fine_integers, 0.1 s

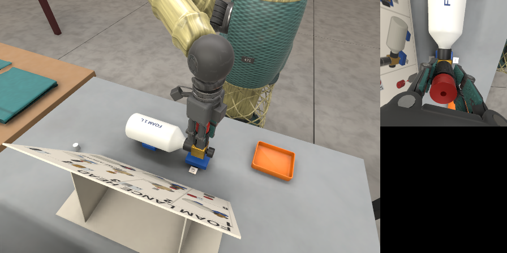R 772 -53 127, 0 0 -100, -96 28 0, 38. Camera 1109 20 563, -62 -20 -76, -34 94 4
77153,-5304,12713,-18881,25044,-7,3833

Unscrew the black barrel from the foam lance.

77082,-5301,12686,-22198,22155,14,0
